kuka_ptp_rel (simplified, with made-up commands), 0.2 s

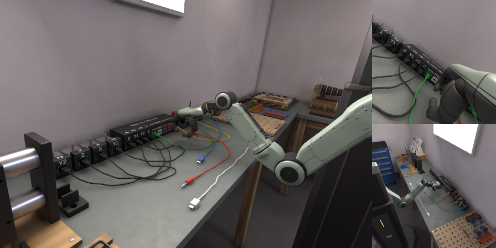R joints 89 25 105 3 -78 -2, 119 -670 53, 2 -27 -96, 6 -96 27, 9, tips 22 36 129, 24 76 131, 8 52 90, -13 48 79. Torso joints 468. Base. Camera 888 -149 425, -79 -51 -33, -57 82 9

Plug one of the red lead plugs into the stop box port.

PTP_REL {A1 -0.75, A2 -0.21, A3 0.45, A4 -9.57, A5 -1.70, A6 13.81}
GRIP(9.0)
